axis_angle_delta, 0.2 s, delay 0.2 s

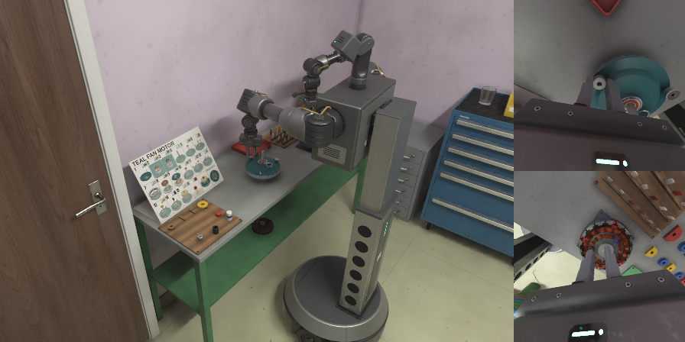R 448 -367 185, 0 1 -100, 73 -68 -1, 19. L 571 2 70, 0 0 -100, -91 -41 0, 23. Base. Camera -487 1381 1121, 50 -67 -55, -80 -59 0

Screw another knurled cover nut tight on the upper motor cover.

right position: 0.0 0.0 0.0
left position: 0.0 -0.1 0.1; rotation: 0.00 0.00 -1.00 50.4; gripper: 1.3
